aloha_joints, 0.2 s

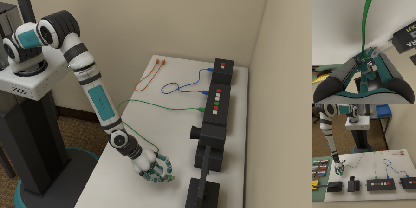R joints 18 55 98 -60 -20 37, 725 -140 60, 64 10 -76, 75 13 65, 48, tips 0 28 100, 8 -2 146, 20 28 147, -20 28 147, -9 -2 146. Torso joints 757. Base. Camera 950 -763 1012, -28 70 -66, 93 37 0
[0.318, 0.959, 1.713, -1.051, -0.350, 0.639, 0.31, 0.000, 0.028, 0.100, 0.008, -0.002, 0.146, 0.020, 0.028, 0.147, -0.020, 0.028, 0.147, -0.009, -0.002, 0.146, 0.757, 0.000, 0.000, 0.000]

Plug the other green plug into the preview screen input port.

[0.325, 1.006, 1.625, -0.953, -0.263, 0.584, 0.31, 0.000, 0.028, 0.100, -0.012, 0.001, 0.134, 0.020, 0.028, 0.147, -0.020, 0.027, 0.146, 0.010, -0.001, 0.134, 0.757, 0.000, 0.000, 0.000]
